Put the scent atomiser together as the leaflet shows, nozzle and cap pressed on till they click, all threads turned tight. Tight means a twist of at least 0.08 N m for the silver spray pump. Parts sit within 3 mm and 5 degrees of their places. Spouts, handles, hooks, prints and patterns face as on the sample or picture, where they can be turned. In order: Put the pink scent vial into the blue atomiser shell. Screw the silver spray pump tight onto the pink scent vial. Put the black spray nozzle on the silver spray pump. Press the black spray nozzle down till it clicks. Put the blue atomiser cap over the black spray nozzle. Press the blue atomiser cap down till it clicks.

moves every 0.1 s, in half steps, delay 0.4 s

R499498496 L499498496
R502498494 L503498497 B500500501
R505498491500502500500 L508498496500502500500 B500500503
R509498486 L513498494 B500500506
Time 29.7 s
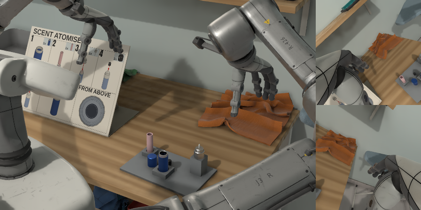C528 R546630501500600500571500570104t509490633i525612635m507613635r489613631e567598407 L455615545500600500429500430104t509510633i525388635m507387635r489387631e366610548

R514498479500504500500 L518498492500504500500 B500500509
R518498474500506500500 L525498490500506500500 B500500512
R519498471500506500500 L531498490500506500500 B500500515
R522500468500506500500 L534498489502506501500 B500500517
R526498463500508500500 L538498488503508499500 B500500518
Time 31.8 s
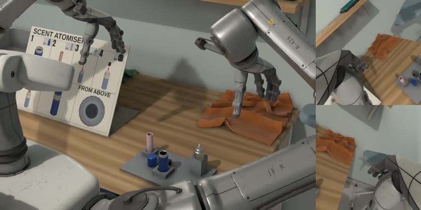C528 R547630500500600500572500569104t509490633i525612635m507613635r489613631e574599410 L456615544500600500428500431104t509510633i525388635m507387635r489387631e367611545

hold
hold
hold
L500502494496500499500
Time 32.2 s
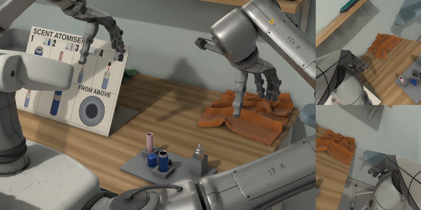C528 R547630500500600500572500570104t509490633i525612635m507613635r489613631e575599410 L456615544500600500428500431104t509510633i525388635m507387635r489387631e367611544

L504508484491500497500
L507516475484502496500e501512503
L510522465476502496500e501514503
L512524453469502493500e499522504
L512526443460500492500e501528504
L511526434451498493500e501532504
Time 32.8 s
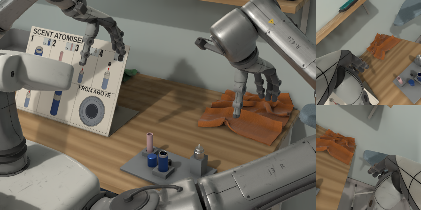C528 R547630500500600500572500570104t509490633i525612635m507613635r489613631e575599410 L457617542501600495428497431104t509510633i525388635m507387635r489387631e367612545

L512524426441496492500e499538504
L510516419432494493500e497542503
L507506415424492498500e497544503
L503494416416488502500e493550502
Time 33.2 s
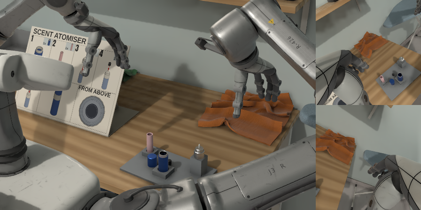C528 R547630500500600500572500570104t509490633i525612635m507613635r489613631e575599410 L460622530506595469427483434104t509510633i525388635m507387635r489387631e367617545

L502478422406484507500e493556502
L500464434397482514500e496564499
L500452453390482522500e491564497
L502442475385482531500e488562493
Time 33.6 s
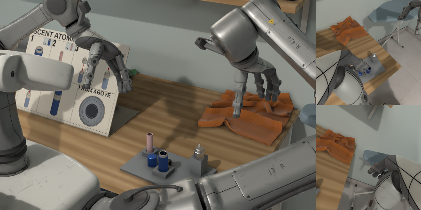C528 R547630500500600500572500570104t509490633i525612635m507613635r489613631e575599410 L463623509512561422430449449104t509510633i525388635m507387635r489387631e365626546

L513432505380480538500e490564492
L536410536376474536500e496552492
L560396564380468533500e503530497
L577398587383464535500e508510501
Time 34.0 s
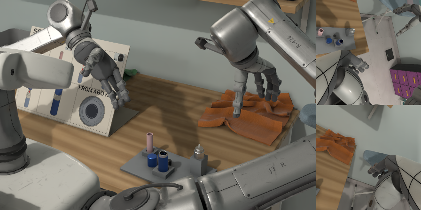C528 R547630500500600500572500570104t509490633i525612635m507613635r489613631e575599410 L464611497521490403447415497104t509510633i525388635m507387635r489387631e363638545

L583420606385464542500e514504503
L579454622384468545500e512504502
L577492628380472550500e512502502
L572532624381474553500e512502502
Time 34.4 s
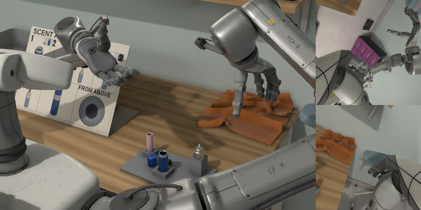C528 R547630500500600500572500570104t509490633i525612635m507613635r489613631e575599410 L477587512550429450462430561104t509510633i525388635m506387635r489387631e363644544

L565554615383474554500e516496504
L553562600387474553500
L540566584393474551500
L527572567400472547500
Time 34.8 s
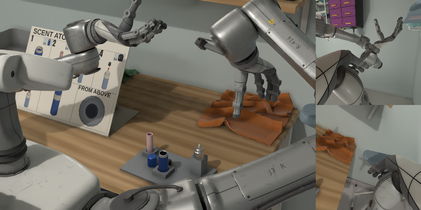C528 R547630500500600500572500570104t509490633i525612635m507613635r489613631e575599410 L493583538577438516464478590104t509510633i525388635m506387635r489387631e366643545

L513578547405470547500e521474506
L501582528410468544500e526476505
L492580512417468542500e523466506
L481576500423468543500e521464506
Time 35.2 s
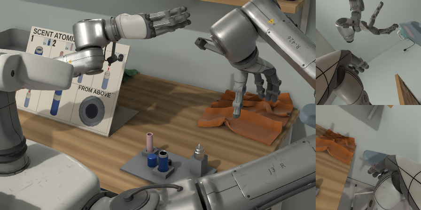C528 R547630500500600500572500570104t509490633i525612635m507613635r489613631e575599410 L506603563580511559442537572104t509510633i525388635m506387635r489387631e370638546

L472570490432468541500e519472505
L466558482442468539500
L464554476449468537500
L463546480454468532500
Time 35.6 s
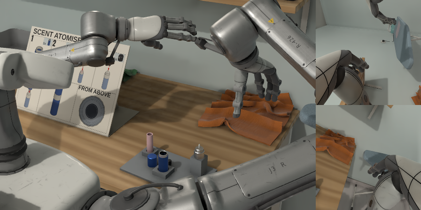C528 R547630500500600500572500570104t509490633i525612635m507613635r489613631e575599410 L503624566553570548415546527104t509510633i525388635m506387635r489387631e374632547

L461538484460468528500
L461532490466468524500
L464526493474470520500e508496501
L472520496479476516500
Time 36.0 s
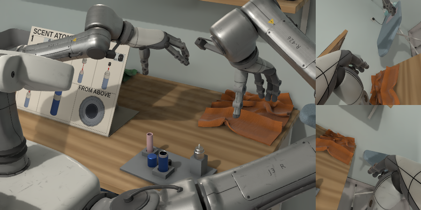C528 R547630500500600500572500570104t509490633i525612635m507613635r489613631e575599410 L495637561522595523404525489104t509510633i525388635m506387635r489387631e376626547

L477514498485482512500
L485508499491488507500
L492502497496494505500
L497500497499498502500
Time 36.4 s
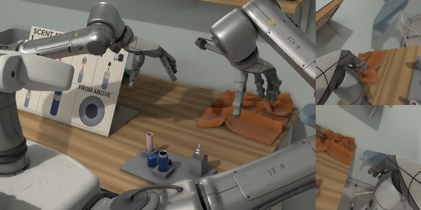C528 R547630500500600500572500570104t509490633i525612635m507613635r489613631e575599410 L487643559505600506406507467104t509510633i525388635m506387635r489387631e377625547

hold
L498498499
hold
hold
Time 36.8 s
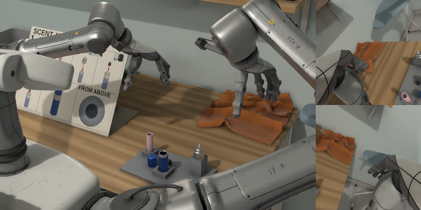C528 R547630500500600500572500570104t509490633i525612635m507613635r489613631e575599410 L484645559500600500409500459104t509510633i525388635m506387635r489387631e377624547

hold
L497496497
hold
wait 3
Ri498500500m499490500r500496501
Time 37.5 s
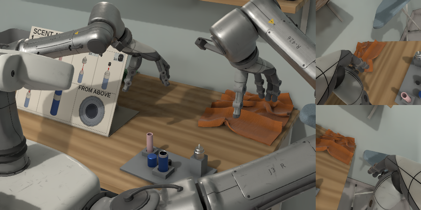C528 R547630500500600500572500570104t509490633i525612635m507613635r489613631e575599410 L484645559500600500409500459104t509510633i525388635m506387635r489387631e377624547

Ri495500500m498463491r499475498
Ri493500500m499441467r499439478
Ri494500499m501448450r500436450
Rr502459444
Ri498501499r502488461
Rm501498492r501500485
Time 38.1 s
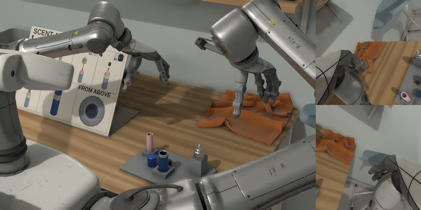C528 R547630500500600500572500570082t509490633i519612635m505563616r487568622e575599410 L484645559500600500409500459104t509510633i525388635m506387635r489387631e377624547

Rm500499495r500500496
hold
Rm500500498r500500499 Lr500504501
Lr499525499
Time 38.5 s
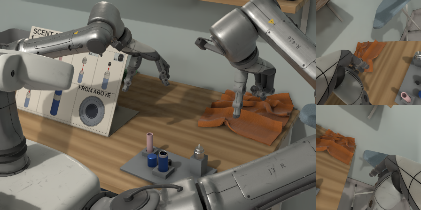C528 R547630500500600500572500570071t509490633i517607636m507547583r489543572e575599410 L484645559500600500409500459104t509510633i525388635m506387635r489387631e377624547

Li501500500r499561478
Lr500564450
Lr502541444
Lr502512461
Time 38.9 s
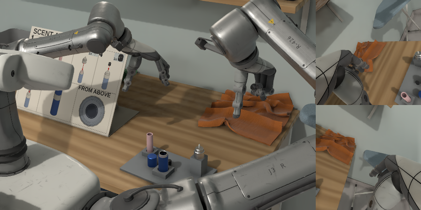C528 R547630500500600500572500570071t509490633i516607636m507547580r489543572e575599410 L484645559500600500409500459104t509510633i525388635m506387635r488394632e377624547

hold
Lr500500495
R497500497502500501500t501504501i500501500 Lt501496501i500503501m500502500
R494502498505500504500t501508501i500497500 L499502496t501492501i500507501m500506500
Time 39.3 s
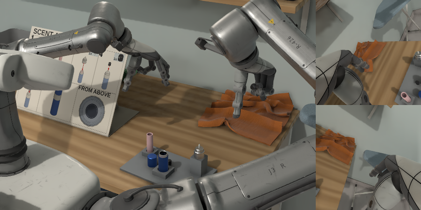C528 R547630500500600500572500570071t509490633i516607636m507547580r489543571e575599410 L484645559500600500409500459104t509510633i526388635m506387635r489457576e377624547

R490506499509498510500t502510501i500494500 L498508493t502490500i500510500m500509500
R486510497512498515500t502511500i500491500 L499512491500502500500t502489500i500510500m500511500
R484514496515498518500t502509499i500491499 L500514489500504500500t502490500i500509499m500511500
R482516498519498519500t502509500i500490500 L500516487500504500500t502490500i500509500m500511500
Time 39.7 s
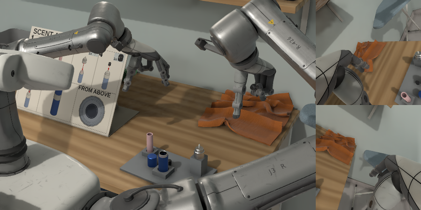C528 R547630500498600502572500570064t510496634i517605636m507547580r489543571e575599409 L484646559500600500409500459096t510504634i526393636m506391635r489457571e377624547

R482518498519498519500t502509500i500490500 L501520485500504500500t502490500i500510500m500511500
R482518498519496519500t502510500i500490500 L502524484500504500500t502490500i500511500m500511500
R482518498519496519500t502511500i500490499 L502528484500504500500t502490500i500511500m500511500
R479522499519498519500t502510500i500496499 L502530484498506499500t502490500i500511500m500511500
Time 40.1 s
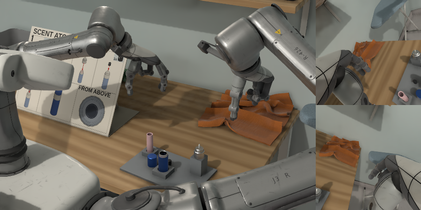C528 R543633500486598512571501571048t511506634i517595636m507547580r489543571e577604404 L484649557500600500408500461074t511493634i526404635m506403635r489457571e376626547

R477526500517498519500t500502500i499495500 L500532481501506498500t501491500i500511500m500511500
R474528501517498519500t500501500 L500534481501506498500t501492500i500505500m500505500
R476530502519498519500t500501500i500496500 L502532482500506500500t500498500i500505500m500505500
R476532502518496521500 L502530484500506500500t500498500
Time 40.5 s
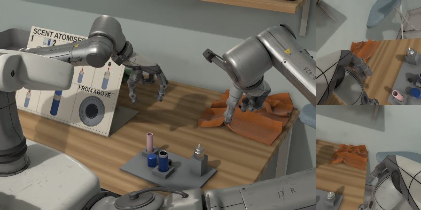C528 R539638501472593525569501572030t513518634i517583635m507547580r489543571e579609396 L485655554500600500407500464048t513481634i526417636m506417635r489457571e376630547

R475530499518496521500t500501500i501497500 L500528487500504500500t499500500i500502500m500501500
R474530501519498519500t500508499i501490499m500500498r500500498 L500526489500504500500t501489498i499506499m500505498r500500498
R474532501519498519500t500501500i499500500m500500501r500501500 L499524491t500499500i500501500m500501500r500499500
R474532501519498519500i499502500m500500501r500500501 L498522493t500496500i500502500m500502500
